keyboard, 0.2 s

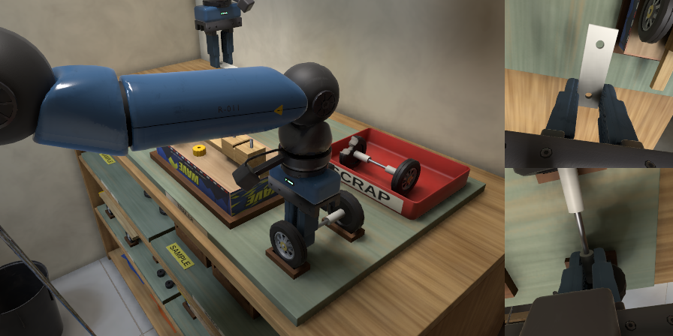R 61 390 445, 0 100 0, 60 0 -80, 13. L -81 251 909, 0 100 0, -80 0 -60, 25. Base. Camera 1248, -2 52 86, 100 3 0

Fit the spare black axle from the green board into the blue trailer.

R> r24 x13 L> x25
